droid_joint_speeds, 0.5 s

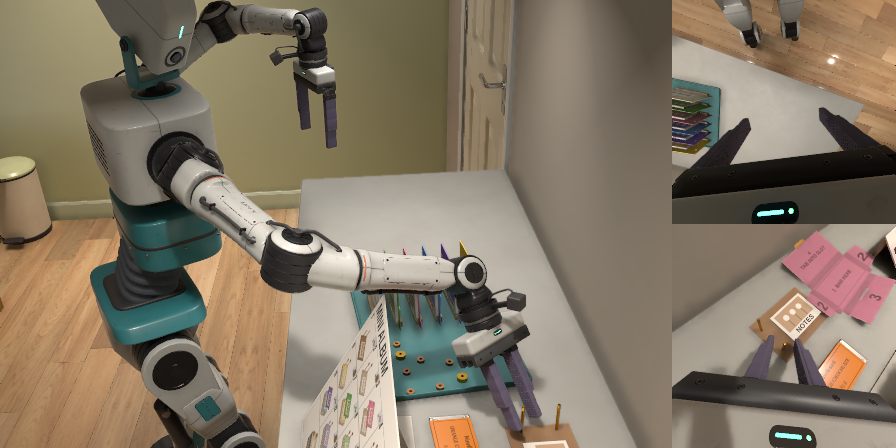R joints 48 79 -65 72 -128 65 -96, 416 -753 860, 10 -56 -82, -98 -18 0, 36. L joints 115 17 -94 88 -67 94 -109, 439 37 1101, 0 0 -100, 0 100 0, 128. Torso joints 381. Base. Camera -244 -1449 1761, 38 79 -49, 89 -46 -6

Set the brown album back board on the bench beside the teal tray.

[-0.01, 0.00, 0.00, 0.00, 0.01, -0.03, 0.01, 1.00, 0.00, 0.00, 0.00, 0.00, 0.00, 0.00, 0.00, 0.00, 0.000, 0.000, 0.000, 0.000]
